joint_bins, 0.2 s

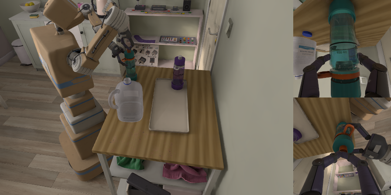R joints 146 23 -108 110 -68 32 64, 391 -150 254, 24 11 -96, -44 90 -1, 0, tips 0 -8 144, 0 1 142. L joints 112 4 -114 109 -15 -22 28, 387 -145 145, 30 -78 -55, 94 35 1, 65, tips 0 46 146, 0 -36 146. Torso joints 393. Base. Camera -199 -1179 847, 43 62 -66, 81 -59 -3

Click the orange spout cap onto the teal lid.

128 127 128 128 128 129 128 0 128 122 133 128 135 136 128 129 128 127 130 132 124 105 128 157 136 128 90 146 128 128 128 128
